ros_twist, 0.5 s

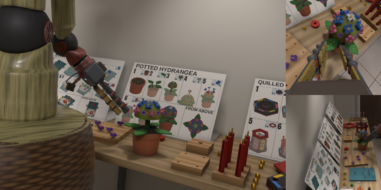R 426 132 151, 61 -34 -72, -29 -93 20, 33. Base. Camera -255 -707 412, 67 72 -19, 74 -66 8

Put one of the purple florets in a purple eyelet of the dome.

twist: {linear: {x: 0.025, y: 0.087, z: -0.075}, angular: {x: 0.74, y: 0.55, z: -0.93}}
gripper: {position: 0.033}
cmd_vel: {linear: {x: 0.000, y: 0.000}, angular: {z: 0.000}}
